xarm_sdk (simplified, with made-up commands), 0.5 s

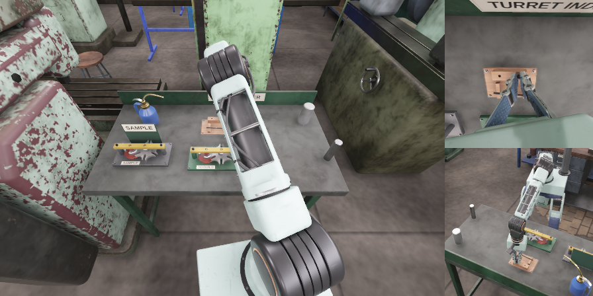R 687 2 48, 0 0 -100, 10 -100 0, 8. Base. Camera -6 122 677, 61 -11 -78, -17 -98 0
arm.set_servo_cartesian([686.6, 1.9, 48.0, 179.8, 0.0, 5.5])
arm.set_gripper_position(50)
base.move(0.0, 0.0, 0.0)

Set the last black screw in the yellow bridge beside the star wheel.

arm.set_servo_cartesian([648.4, -2.3, 80.1, 179.8, -0.1, 18.8])
arm.set_gripper_position(0)
